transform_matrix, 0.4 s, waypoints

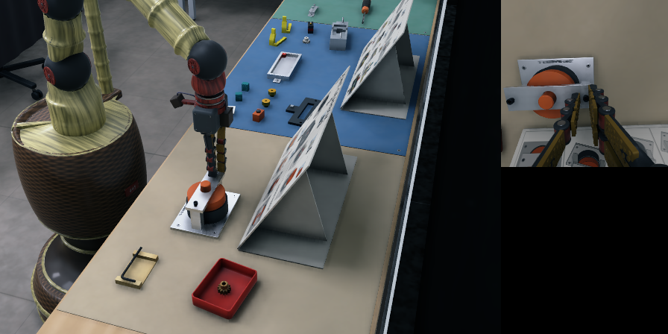R 614 -130 95, -1 0 -100, -22 98 0, 14. Base. Camera 1268 -1045 933, -41 68 -60, 86 51 -2
matrix: -0.975 -0.220 -0.006 0.614 -0.220 0.976 0.000 -0.130 0.006 0.002 -1.000 0.095; gripper: 0.014
base: 0.000 0.000 0.000

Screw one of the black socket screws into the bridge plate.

matrix: -0.344 -0.939 -0.005 0.615 -0.939 0.344 0.003 -0.128 -0.001 0.006 -1.000 0.094
